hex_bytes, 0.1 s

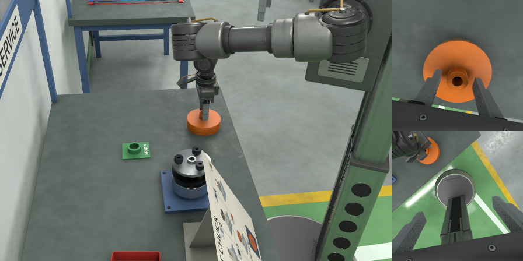R 235 547 1347, 0 100 0, 29 0 96, 110. L 57 898 1273, 1 100 0, -14 0 99, 52. Base. Camera 957, 2 61 79, 100 -3 0

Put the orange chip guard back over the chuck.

80080080080080080000080080381B800800800876800800800
